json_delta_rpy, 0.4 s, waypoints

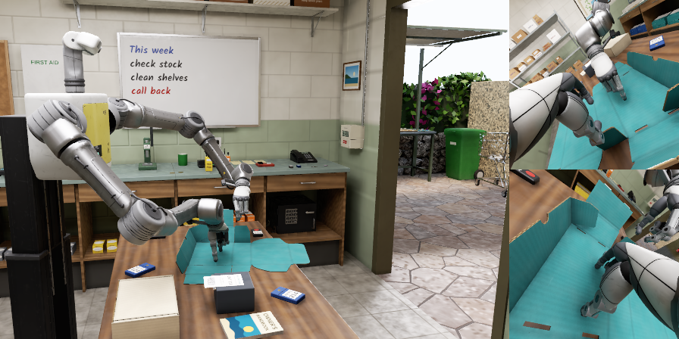R 514 110 17, 5 0 -100, 14 99 0, 57, tips 10 0 134, 16 101 135, 7 47 80, -11 44 71. L 586 250 109, 1 -26 -97, -3 97 -26, 24, tips 15 -23 122, 17 -78 124, 7 -47 80, -11 -43 71. Base. Camera 689 -1428 619, -2 98 -17, 100 2 0

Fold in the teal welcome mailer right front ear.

{"right": {"position": {"x": -0.4, "y": -4.3, "z": -19.4}, "rotation": {"roll": 0.3, "pitch": 0.4, "yaw": 0.1}, "grip": 0.41, "thumb": {"thumb_x": 4.0, "thumb_y": 24.2, "thumb_z": 1.0}, "index": {"index_x": 1.0, "index_y": -16.0, "index_z": 1.9}, "middle": {"middle_x": 0.0, "middle_y": 0.0, "middle_z": 0.1}, "ring": {"ring_x": 0.0, "ring_y": 0.0, "ring_z": 0.1}}, "left": {"position": {"x": 1.5, "y": 0.2, "z": -1.4}, "rotation": {"roll": -0.1, "pitch": 0.1, "yaw": 0.0}, "grip": 0.35, "thumb": {"thumb_x": -3.0, "thumb_y": 11.6, "thumb_z": 9.1}, "index": {"index_x": 1.4, "index_y": -15.3, "index_z": 10.2}, "middle": {"middle_x": -1.5, "middle_y": -6.5, "middle_z": 23.6}, "ring": {"ring_x": -0.5, "ring_y": -0.5, "ring_z": 16.5}}, "base": {"forward": 0.0, "left": -0.4, "turn_left": -0.1}}
